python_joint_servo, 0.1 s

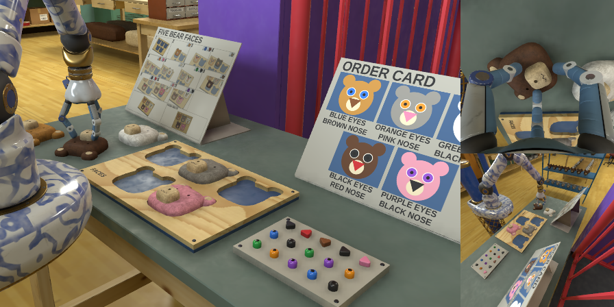R joints -45 41 0 96 -1 42 76, 410 349 45, 1 0 -100, 86 -52 0, 55, tips 0 -35 147, 31 18 146, -31 18 147. Torso joints 580. Base. Camera -158 -793 488, 64 66 -38, 72 -69 0
arm.servo_j([-0.784, 0.716, 0.003, 1.684, -0.009, 0.739, 1.335])
arm.gripper.move(0.055)
arm.move_thumb(0.000, -0.035, 0.147)
arm.move_index(0.031, 0.018, 0.146)
arm.move_middle(-0.031, 0.018, 0.147)
torso.move(0.580)
base.move(0.000, 0.000, 0.000)

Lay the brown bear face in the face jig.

arm.gripper.move(0.046)
arm.move_thumb(0.000, -0.030, 0.147)
arm.move_index(0.028, 0.016, 0.146)
arm.move_middle(-0.027, 0.016, 0.147)
